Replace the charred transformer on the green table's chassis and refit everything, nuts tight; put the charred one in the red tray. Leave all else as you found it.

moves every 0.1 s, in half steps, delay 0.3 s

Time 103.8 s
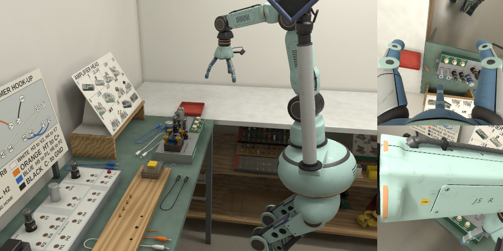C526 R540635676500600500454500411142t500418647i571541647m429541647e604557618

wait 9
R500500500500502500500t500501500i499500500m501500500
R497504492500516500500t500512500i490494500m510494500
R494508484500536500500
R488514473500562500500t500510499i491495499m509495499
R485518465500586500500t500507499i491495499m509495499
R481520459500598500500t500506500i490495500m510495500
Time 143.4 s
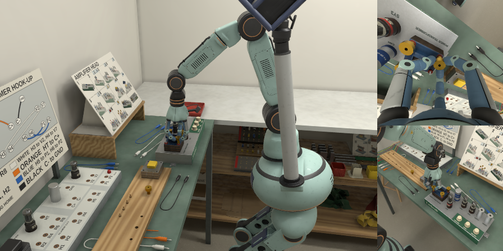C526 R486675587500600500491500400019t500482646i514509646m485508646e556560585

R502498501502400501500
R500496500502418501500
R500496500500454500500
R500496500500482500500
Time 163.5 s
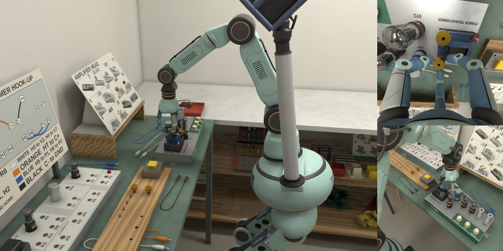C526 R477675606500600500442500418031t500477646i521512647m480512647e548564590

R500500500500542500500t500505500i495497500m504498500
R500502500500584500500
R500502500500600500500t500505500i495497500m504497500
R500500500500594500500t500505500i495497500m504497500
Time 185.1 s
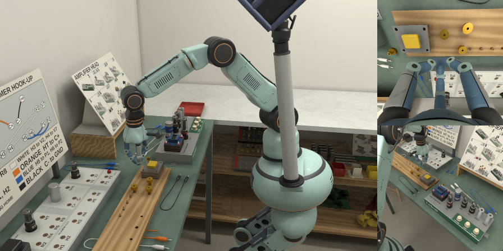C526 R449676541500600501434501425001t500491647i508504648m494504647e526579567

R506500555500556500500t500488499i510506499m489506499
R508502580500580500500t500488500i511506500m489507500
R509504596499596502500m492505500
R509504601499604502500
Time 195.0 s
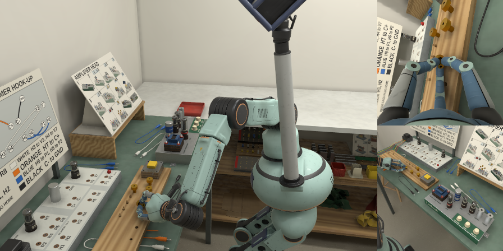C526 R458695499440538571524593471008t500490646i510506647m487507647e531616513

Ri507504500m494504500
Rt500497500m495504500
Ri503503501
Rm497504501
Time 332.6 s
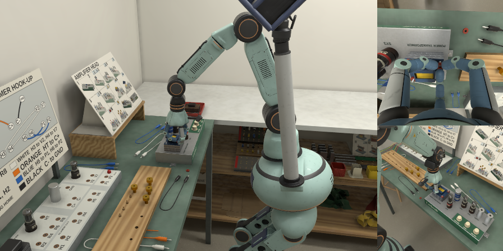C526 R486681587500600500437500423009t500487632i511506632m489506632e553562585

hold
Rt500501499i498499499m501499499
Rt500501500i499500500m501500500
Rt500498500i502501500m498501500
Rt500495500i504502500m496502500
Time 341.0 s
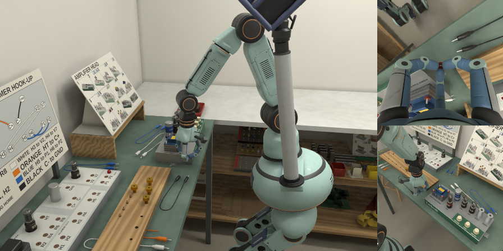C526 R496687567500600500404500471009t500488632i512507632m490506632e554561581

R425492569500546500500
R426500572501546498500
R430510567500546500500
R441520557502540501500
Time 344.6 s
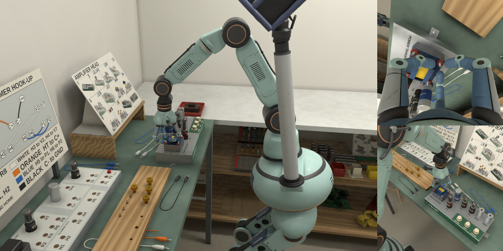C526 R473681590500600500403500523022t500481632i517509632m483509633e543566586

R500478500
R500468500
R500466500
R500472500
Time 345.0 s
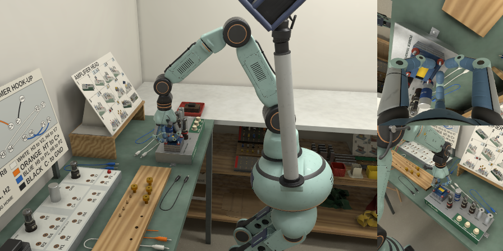C526 R473680590500600500403500523022t500481632i517509632m483510633e543566586

R500484500
hold
hold
hold
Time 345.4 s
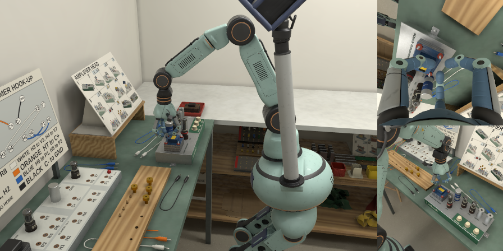C526 R473673590500600500403500523022t500481632i517509632m483510633e547564586

R499490493500496500500
R497480481500490500500
R494484455500478500500
R490492430500464500500
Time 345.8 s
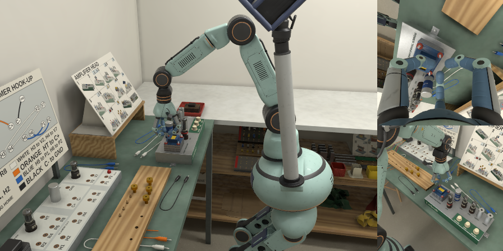C526 R473672590500600500403500522022t500481632i517509632m483510633e547564586

R489496416500456500500
R489498418500458500500
R491498437500468500500
R495500458500478500500
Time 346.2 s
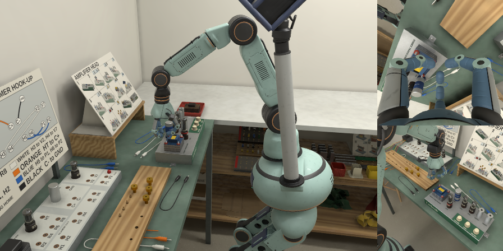C526 R471669578500600500400500502022t500481632i517509632m483510633e547564584

R496498479497488501500
hold
hold
hold
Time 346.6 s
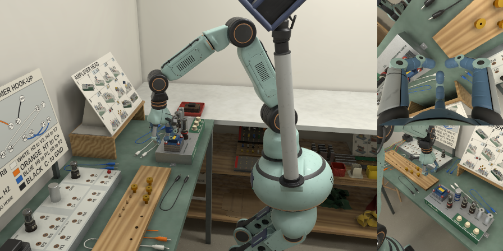C526 R469669566500600501402500480022t500481632i517509632m483510633e545565580

Rt500499501i500501501
Rt500492507i506504506m493504506
Rt500474515i523514515m477513515
Rt500456515i539522515m461522515
Rt500453507i545526507m455526507
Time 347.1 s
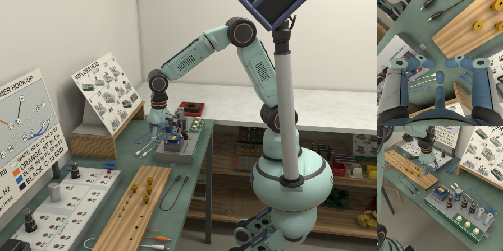C526 R469669566500600500402500480022t500481632i517509633m483510633e545565580

Rt500463499i533519499m467519499
hold
hold
hold
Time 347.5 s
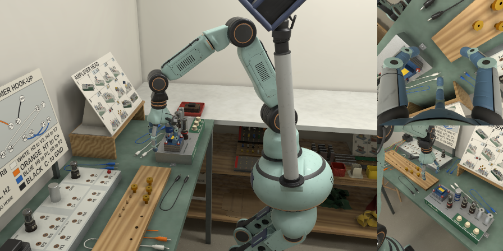C526 R469669566500600500402500480108t500438650i554531650m446531650e545565580

R498502484500496500500t500504500i496498500m504498500
R495502467500490500500t500515500i489494500m511494500
R492502455500486500500t500513500i490494500
R492502446500482500500t500509500i491495500m509495500
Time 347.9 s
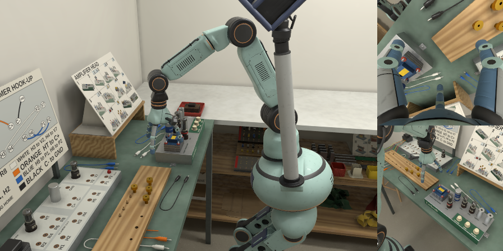C526 R469669566500600500402500480142t500418647i571541647m429540647e545565580

R491500443500482500500t500505500i491494500m510495500
R491500443500482500500t500504500i490494500m510494500
R491502443500482500500t500505500i491495500m510494500
R491502443500482500500t500507500i490495500m510494500
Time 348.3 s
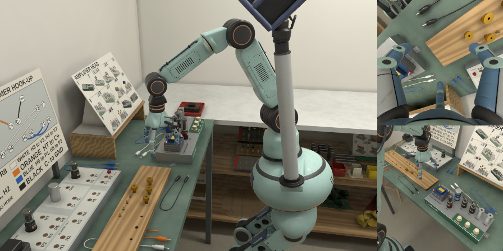C526 R468669557500600500405500470120t500432647i559534647m441534647e543566577

R490502445500482500500t500508500i490495500m510494500
R490500445498482499500t500508500i490494500m510494500
R491502443498482499500t500508500i490494500m510494500
R491502443499482502500t500508500i490494500m510494500
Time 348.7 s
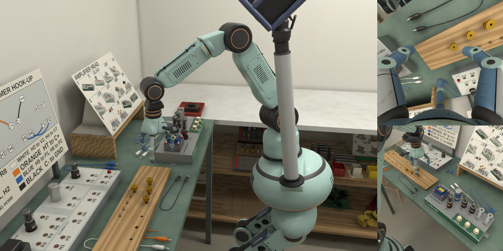C526 R466669544500600501410500457098t500439647i548528647m453527647e539569572

R491502443499482502500t500508500i489494500m511494500
R491500443500482500500t500511500i495497500m505497500
R492502444500482500500t500512500i495497500m504498500
R491502443498482499500t500512500m502499500
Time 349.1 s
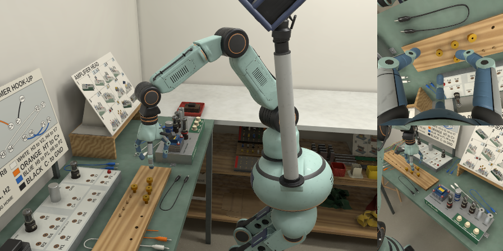C526 R463670532500600500417500445072t500449647i536521647m465520647e535572566

R490500445498482499500t500502499i494497499m505497499
R492502446499482502500t500504498i492495497m508495497
R492502450499484502500t500503499i498499499m502499499
R494500460500486500500t500507499i496498499m504498499
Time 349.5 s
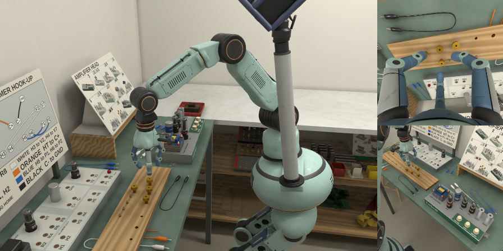C526 R461670519500600500425501434052t500463647i528517647m472516647e532576560

R496500479t500506499i497498499m503498499
Rt500500501i504502501m496502501
hold
hold
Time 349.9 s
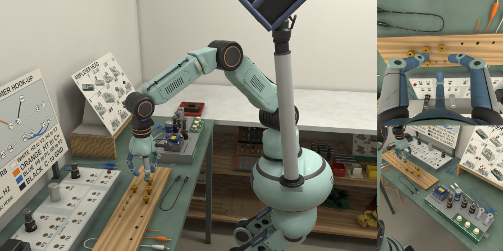C526 R460670508500600501434501425041t500468646i523514645m477513645e529580554

R500516500
R500534500
R500556500
R500570500
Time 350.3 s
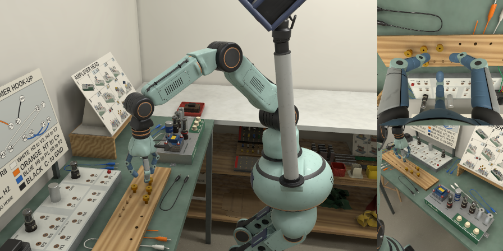C526 R460670508500600500434500425045t500469647i526515646m474515646e529581553

R500562500
R500544500
R500520500
R500506500
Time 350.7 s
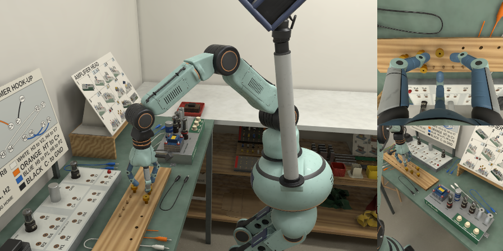C526 R460683508500600501434501425046t500468647i527516646m473515646e525585551

hold
hold
R499510502t500505500i496498500m504498500
R499522502
R499526502t500505500
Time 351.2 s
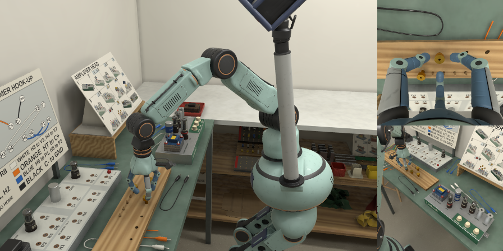C526 R460687508500600500434500425046t500468647i527516646m473515646e525586551

R499522502t500505500i496498500m504498500
R500516500t500505500i497498500
R500508500t500505500i497498500m503498500
R500502500t500505500i496498500m503498500
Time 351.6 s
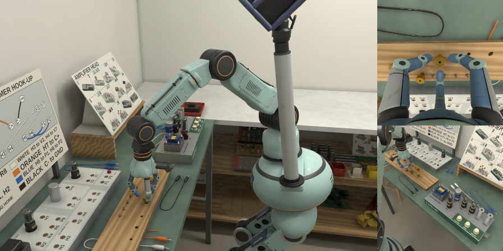C526 R459691508500600500434500425038t500473647i523514646m476514646e523587551

Rt500505500i496498500m503498500
R500500500t500505500i496498500m504498500
Rt500505500i496498500
Rt500503500i496498500m504498500
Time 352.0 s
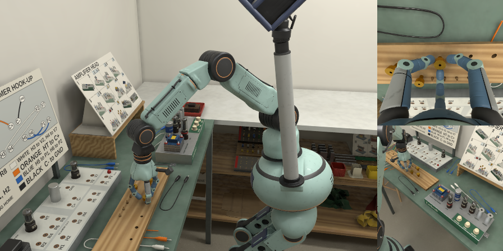C526 R459693508500600500434500425028t500480647i520512646m480512646e523588550

R500498500t500502499i498498499m502499499
R500486500t500507497i492495496m508495496
R500466500t500510495i489493494m512493494
R501438503i489494494m511493494
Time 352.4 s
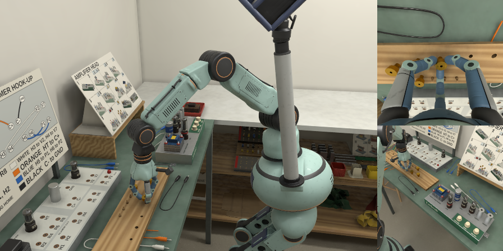C526 R459693508500600500434500425021t500484647i516510647m483510647e523588550

R503418508
R509416528t500508496
R517428554m511493494
R524454579t500509495i488494494m512493494
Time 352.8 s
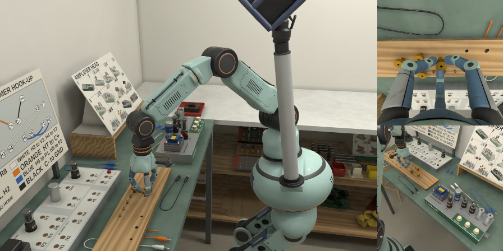C526 R459683508500600500434500425019t500485646i515509646m484510646e525585552

R529480592500502500500t500511495i487493493m514492493
R531494597t500512494i485492492m515491492
R531498597
R530500599
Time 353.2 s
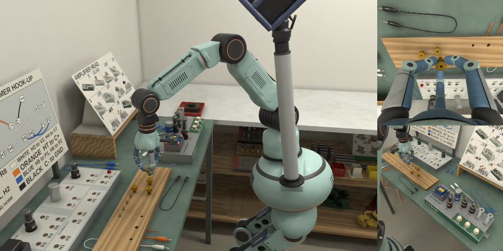C526 R464671522500600500434500425018t500485646i515509646m484510646e533575560

R530500599i485493492
R530500599501502498500
R531500597
R531500597
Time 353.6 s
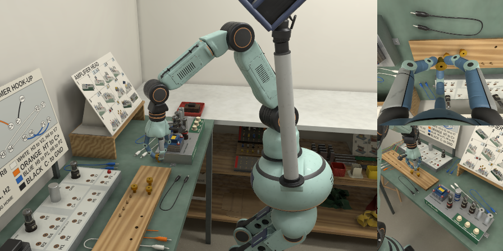C526 R470670543499600499433499425018t500485646i515509646m484510646e541567571

R531500597503502499500
R529500596
R530500599
R530500599
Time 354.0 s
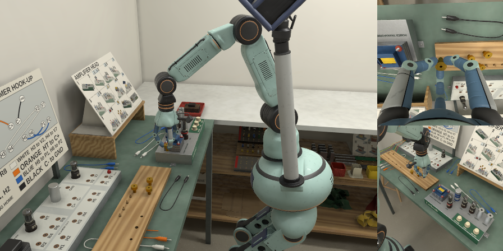C526 R477670565500600499433499426017t500486646i514508645m483510646e550563580

R529500596i486495493m516490491
R528498594502502501500
R525500586
R520506564
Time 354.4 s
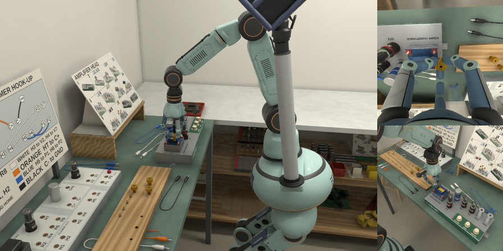C526 R484670587500600499432499426017t500486646i514508645m483510646e557560585

R510512535
R502510514t500510495i485496493
hold
hold
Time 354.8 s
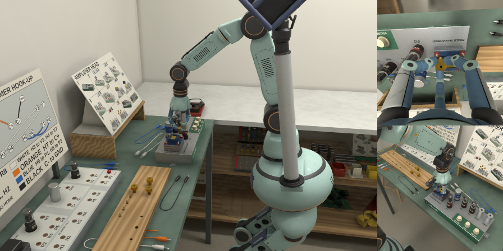C526 R489671603499600499432499427018t500486646i514508645m483510646e560559587

hold
R504502502
R507504503500500504500
R505506502
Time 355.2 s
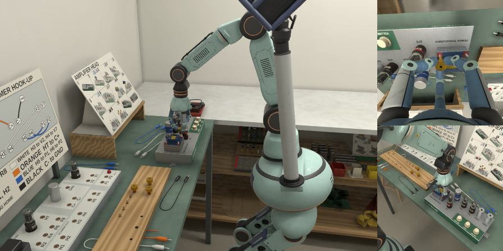C526 R489672604500600500432500427018t500486646i514509645m482509646e559559588

R503508499
R499510497
R498508499
R500506500t499510495i486496493m518491490
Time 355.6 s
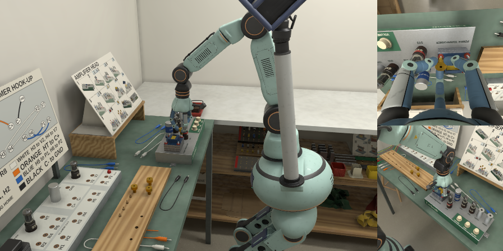C526 R490673604498600500432498427018t500486646i514509645m482509646e561559588

R500504500500502500500
R498500499500508500500
R498500499500518500500
R498500499500532500500
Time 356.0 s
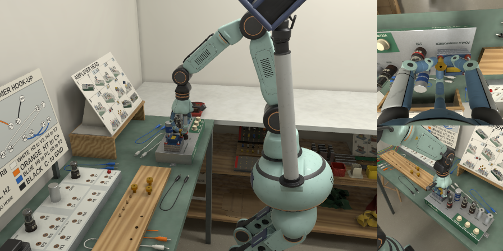C526 R490675604498600500432498427018t500486646i514509645m482509646e559559588

R498500499500546500500
R498500499500554500500
R498500499500552500500
R500496500500532500500
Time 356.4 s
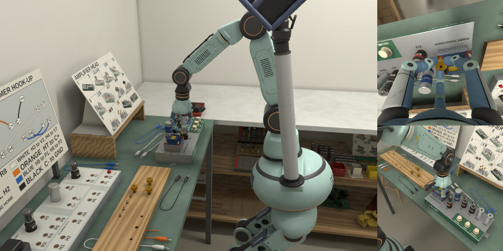C526 R490675604498600500419499441017t500486646i514508645m483510646e559559588

R500494500500512500500t499509496i486497494m517490490
hold
hold
R496498500498500499500t499507497i489497495m514492493
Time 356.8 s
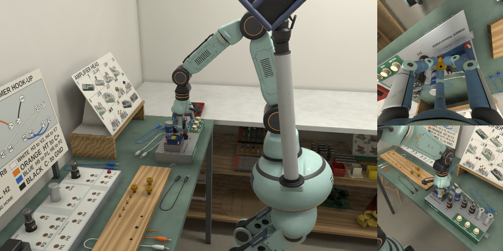C526 R490675603498600501405499468018t500486646i514508646m483510646e560559588

R493500501497500497500t500502499i496499499m505497498
R493498501t500499500i501501500m499501500
R492498503t500498499i502503500m497502500
R485498519507500499500t500497499i504504500m495504500
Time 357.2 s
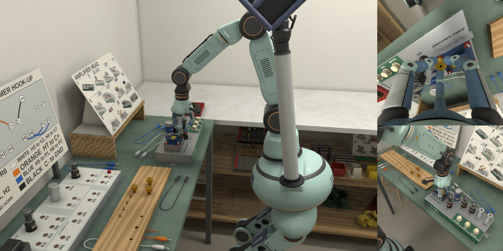C526 R490675603499600500405499468018t500485646i515508646m483509646e559559588

R475500526512500499500t500493499i506505500
R471500487507500499500t500493499i503503499m498501500
R481500441t500496500
R523500440t500501500i500500501
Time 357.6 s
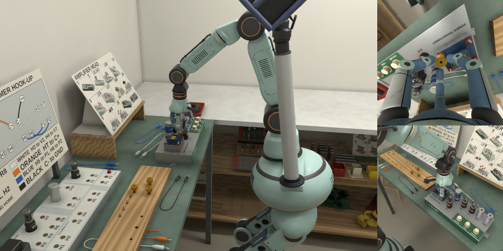C526 R488674606501600503405501468029t500480646i521512647m479512646e557560588

R558500465t500512498
R562502519t500508498i499499500
R537500563t500502500
R493502569m498489500
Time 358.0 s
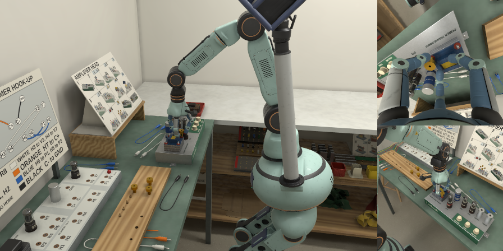C526 R490674597501600505405502468036t500474647i523513647m478513646e560559586

R455502550m499482499
R436500502t500499500
R438502461i488505499m500499500
R484504438i488502499
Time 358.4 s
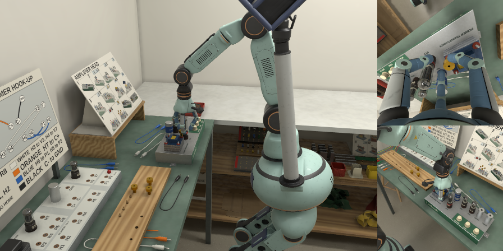C526 R491674608501600504406502467040t500476647i533507647m478513647e558560589

R534500434i496500500
R560500464t500513497i499500500
R564502518t500508498i501500500
R534502561t500502500
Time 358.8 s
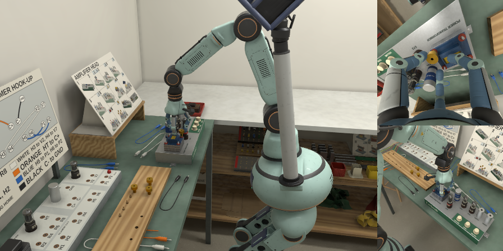C526 R485674601502600505406503467040t500465649i521513647m478512646e554561588

R496502573t500499500m499490500
R457502547m500484499
R430500504t500499500m500494499
R442502463i490502499m499497500
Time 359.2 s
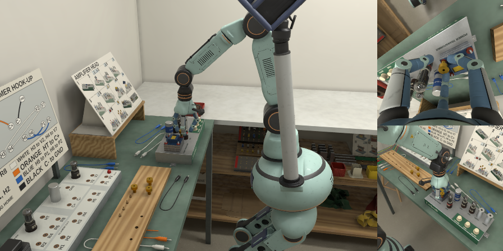C526 R494674605500600505406502467037t500476646i521513647m478522647e562558587

R483502435i489502498m499499500
R534500439i497501499
R562500460t500514497i499501500m500501500
R558500517
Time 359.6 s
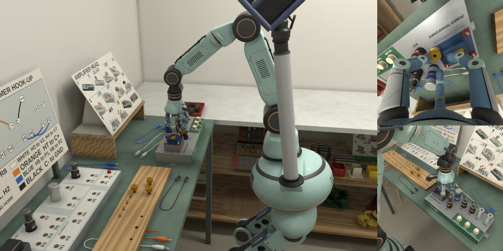C526 R484674603502600505406504467042t500463649i522511647m478512646e554561588

R537500563t500502500m500499500
R495502570t500499500
R455502550m499483499
R434500501t500499500m501495499
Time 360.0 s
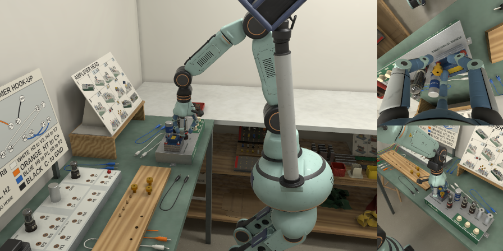C526 R494674603500600505406502467039t500477646i521513647m479528647e562558587

R439502460i488506499m501499500
R484502438i488503498
R533500436i497500499
R559502467t500514497
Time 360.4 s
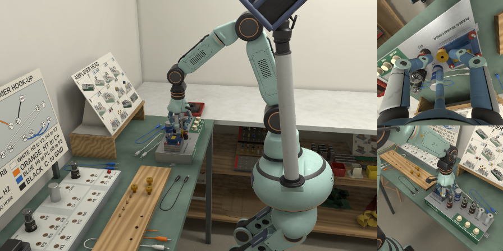C526 R485674606501600505405503468037t500475646i526512648m478512646e555561589

R564502518i501500500
R534500561t500501500
R497502575m499490499
R457502547m500484499
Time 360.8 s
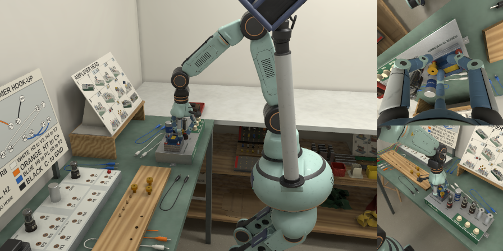C526 R492674598500600505405502467035t500476646i521512646m479518647e559559586

R429500503m500494499
R441500460i490502499m499498500
R481502435i488502498
R536500439i496501499
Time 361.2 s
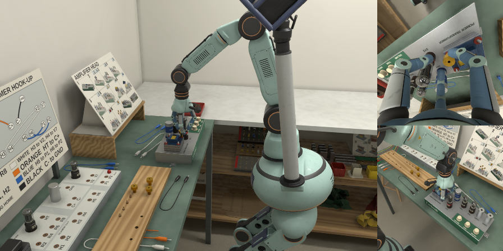C526 R487674608501600504406502467038t500476646i531511648m479513646e555561589

R558500458t500514497i499501500
R531502509495502502500t500508498
R493502550488500501500t500501499
R485502544491500500500t500499500m498497500
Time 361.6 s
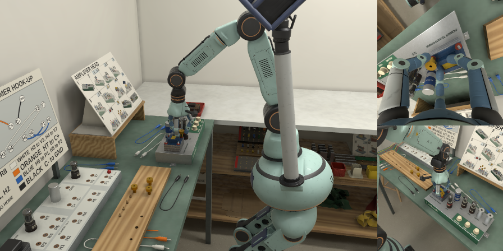C526 R489675598501600505406503467035t500473647i520512646m479512646e556560587

Rm497496500
Rm499499500
hold
R498500504
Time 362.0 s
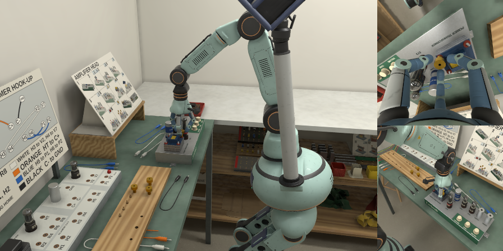C526 R489675604500600500405500467033t500476646i521512646m479513646e558560588

R487500518505500498500
R478500525510500498500
R472500485507500499500
R481500441
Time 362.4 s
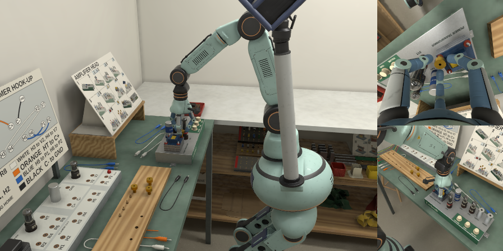C526 R489675604500600501405500468034t500475646i521512646m478512646e558560588

R520500441
R555500466t500511497
R560500518t500507498
R538500561t500502500
